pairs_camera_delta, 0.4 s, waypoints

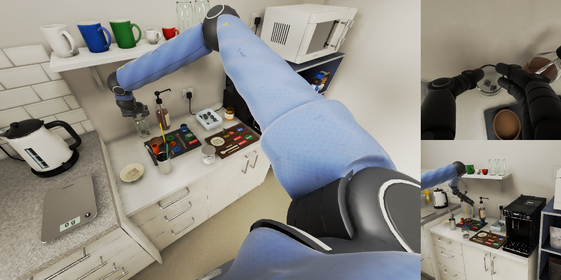R -429 -156 976, -24 5 97, 94 -23 24, 23, tips 0 -24 176, 15 18 176, -15 25 179. Base. Head -34 44. Camera 743, 0 -72 -69

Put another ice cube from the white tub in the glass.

position x=+12 y=-10 z=-17 rotation rx=-0.6 ry=+0.3 rz=-0.4 grip=+2 thumb thumb_x=+0 thumb_y=+0 thumb_z=+0 index index_x=+0 index_y=+6 index_z=+1 middle middle_x=+0 middle_y=-1 middle_z=-1 | base forward=+0 left=+0 turn_left=+0.0 | head pan=+0.1 tilt=-0.1
